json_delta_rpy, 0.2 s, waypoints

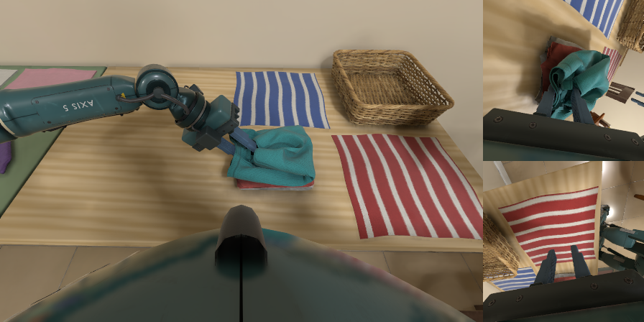R 348 -431 150, 5 26 -96, -100 1 -5, 28. L 423 -6 62, 0 -68 -73, -2 -73 68, 29. Base. Head 0 52. Camera 104 0 428, 62 0 -79, 0 -100 0

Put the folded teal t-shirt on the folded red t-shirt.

{"right": {"position": {"x": 0.5, "y": 0.2, "z": 0.1}}, "left": {"position": {"x": 0.0, "y": 11.9, "z": -1.9}, "rotation": {"roll": 0.4, "pitch": 0.0, "yaw": 0.0}, "grip": 0.27}, "head": {"pan": 0.1, "tilt": 0.0}}
